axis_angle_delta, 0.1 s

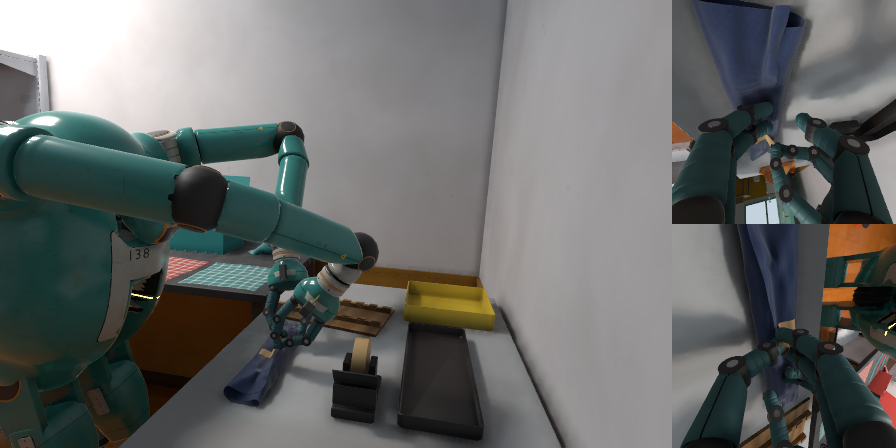R 429 -23 55, -60 3 -80, -80 3 60, 0, tips 0 -5 146, 12 -1 146, -12 2 148. L 430 54 44, 23 -47 -86, 97 6 23, 24, tips 0 21 146, 12 -20 147, -12 -20 147. Base. Camera 640 -789 420, -15 98 -17, 99 15 5

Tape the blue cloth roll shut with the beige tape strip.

right position: 0.2 0.0 -0.3; rotation: -0.67 -0.44 0.60 0.1; thumb: 0.0 1.0 -0.4; index: 0.0 -0.5 -0.2; middle: 0.0 -1.0 -0.5
left gripper: 2.4; thumb: 0.0 0.0 0.0; index: 0.0 0.1 0.0; middle: 0.0 0.0 0.0
base: 0.0 0.0 0.0
